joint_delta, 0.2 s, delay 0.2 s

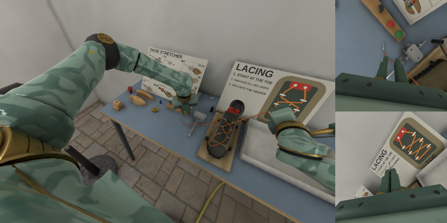R joints 67 37 -76 113 11 -81 147, 617 -127 262, 98 8 -17, -5 -75 -66, 3. L joints 105 33 -126 86 105 -56 104, 574 210 91, 23 -6 -97, 55 -81 18, 17. Torso joints 336. Base. Camera 134 44 573, 58 37 -72, 54 -84 0

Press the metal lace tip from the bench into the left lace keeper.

R529535513507535530474497 L424417500311675395504500 B500500500
